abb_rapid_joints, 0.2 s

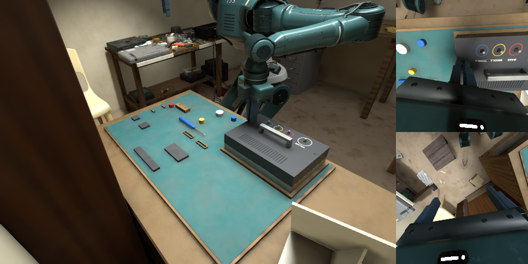R joints 139 52 -109 114 -55 97 -121, 357 -215 307, 0 0 -100, 0 100 0, 110. L joints 84 119 -89 123 -90 84 -167, 218 509 91, 1 0 -100, -15 99 0, 8. Torso joints 358. Base. Camera 501 1058 477, -16 -80 -58, -97 24 -6
T_ROB_R: MoveAbsJ [139.1,51.6,-109.2,113.5,-55.0,97.4,-121.0], vmax, fine, tool0;
T_ROB_R: g_MoveTo 110.0;
T_ROB_L: MoveAbsJ [84.5,119.2,-89.5,123.1,-90.3,84.3,-167.2], vmax, fine, tool0;
T_ROB_L: g_MoveTo 7.5;
Set_torso [357.6];
Set_base [0.0,0.0,0.0];

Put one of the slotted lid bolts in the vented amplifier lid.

T_ROB_L: MoveAbsJ [83.6,119.0,-89.3,123.2,-90.5,83.7,-155.4], vmax, fine, tool0;
T_ROB_L: g_MoveTo 21.0;
Set_base [0.1,0.0,0.0];
